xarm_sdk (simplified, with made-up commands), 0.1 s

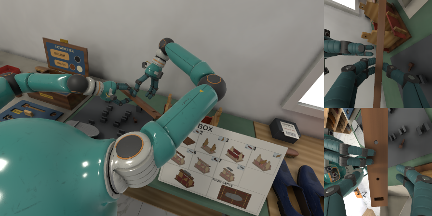R 463 -183 244, -41 35 -84, 64 -54 -54, 81, tips 0 -50 146, 12 49 147, -12 49 147. L 457 -130 224, 47 -75 -47, -39 30 -87, 9, tips 0 16 145, 12 -10 146, -12 -10 146. Base. Camera -151 -279 711, 75 0 -66, 9 -99 11
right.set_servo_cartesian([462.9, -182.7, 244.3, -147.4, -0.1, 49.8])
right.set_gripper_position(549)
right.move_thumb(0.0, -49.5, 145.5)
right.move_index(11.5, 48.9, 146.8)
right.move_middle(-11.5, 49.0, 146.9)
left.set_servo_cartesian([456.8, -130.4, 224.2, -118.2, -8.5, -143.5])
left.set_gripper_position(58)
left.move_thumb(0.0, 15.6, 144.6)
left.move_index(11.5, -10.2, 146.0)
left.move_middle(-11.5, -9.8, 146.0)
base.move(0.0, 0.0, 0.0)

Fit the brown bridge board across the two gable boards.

right.set_servo_cartesian([460.8, -181.3, 240.9, -147.2, -0.1, 50.1])
right.set_gripper_position(535)
right.move_thumb(0.0, -47.2, 145.5)
right.move_index(11.5, 46.5, 146.8)
right.move_middle(-11.5, 47.2, 146.9)
left.set_servo_cartesian([456.7, -130.3, 224.6, -118.2, -8.5, -143.5])
left.set_gripper_position(0)
left.move_thumb(0.0, -13.0, 128.8)
left.move_index(11.5, 12.7, 134.0)
left.move_middle(-11.5, 13.1, 134.0)
base.move(-0.1, 0.0, 0.0)
